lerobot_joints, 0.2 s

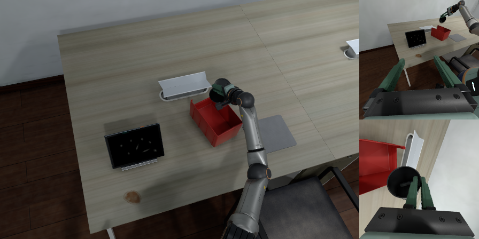R joints -4 74 50 61 -119 65 -109, 373 -826 260, 67 -46 -58, 53 -25 81, 8. L joints 50 40 -15 131 -87 76 8, 373 63 348, 29 -87 -40, -92 -36 12, 80. Torso joints 265. Camera 176 49 1372, 20 -49 -85, -89 -46 6
{"right_j1.pos": -3.8, "right_j2.pos": 73.7, "right_j3.pos": 49.9, "right_j4.pos": 60.5, "right_j5.pos": -118.7, "right_j6.pos": 64.7, "right_j7.pos": -109.1, "right_grip.pos": 10, "left_j1.pos": 50.2, "left_j2.pos": 40.3, "left_j3.pos": -15.0, "left_j4.pos": 131.3, "left_j5.pos": -86.7, "left_j6.pos": 76.5, "left_j7.pos": 8.3, "left_grip.pos": 100, "t1.pos": 265.2}

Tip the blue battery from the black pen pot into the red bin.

{"right_j1.pos": -5.7, "right_j2.pos": 69.3, "right_j3.pos": 53.8, "right_j4.pos": 66.1, "right_j5.pos": -122.5, "right_j6.pos": 62.8, "right_j7.pos": -111.0, "right_grip.pos": 0, "left_j1.pos": 50.2, "left_j2.pos": 40.3, "left_j3.pos": -15.0, "left_j4.pos": 131.4, "left_j5.pos": -86.7, "left_j6.pos": 76.5, "left_j7.pos": 8.3, "left_grip.pos": 100, "t1.pos": 265.1}
